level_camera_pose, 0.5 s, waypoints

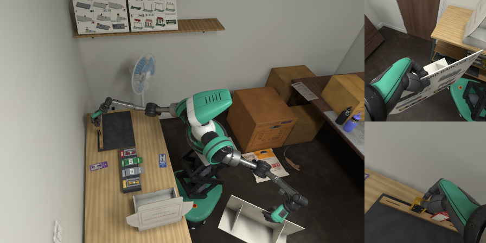R -566 1424 1307, 3 96 -26, -98 -3 -20, 0, tips 15 41 124, 17 52 125, 7 44 71, -10 40 63, -22 40 57. L 572 1325 603, -29 83 48, 52 -28 81, 0, tips 15 -40 124, 22 -52 126, 4 -52 125, -13 -50 121, -27 -48 108. Base. Camera 1553, 5 71 70, 100 -7 0
R359856577503596474402497480000t500500500i500500500m500500500r500500500l500500500 L643831401471583548552472581000t500500500i500500500m500500500r500500500l500500500 B500500500

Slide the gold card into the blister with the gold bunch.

R361846571499596472402493480000t500506499i501497499m500500498r500501498l500500499 Lt504473487i498519491m500502499r501501499l501501500
